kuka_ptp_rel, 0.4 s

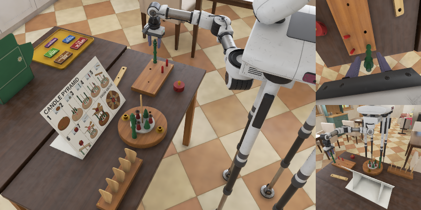R joints 66 95 -86 78 -85 95 -78, 775 -270 162, 0 1 -100, 100 1 0, 47. Torso joints 598. Base. Camera 185 992 1146, 28 -62 -73, -91 -41 0

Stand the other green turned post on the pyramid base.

PTP_REL {A1 0.10, A2 -0.12, A3 -0.11, A4 -0.30, A5 -0.12, A6 -0.11, A7 -0.42}
